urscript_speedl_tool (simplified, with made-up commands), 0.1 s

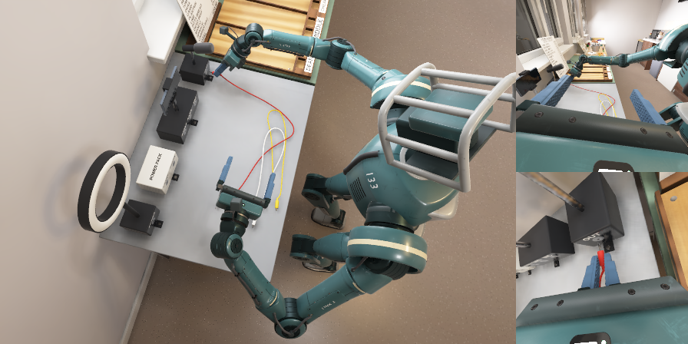R -93 1135 792, -62 76 -19, 23 41 88, 11. L 25 874 311, 27 10 96, 93 21 -29, 110. Base. Camera 1985, 5 94 33, 100 -5 0

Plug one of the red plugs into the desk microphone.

right: speedl(in_tool([0.026, 0.011, 0.012, 0.00, 0.00, 0.00]), a=5)
right: rq_move(254)
left: speedl(in_tool([0.000, 0.000, 0.000, 0.00, 0.00, 0.00]), a=5)
left: rq_move(0)
set_base([0.000, 0.000, 0.00])
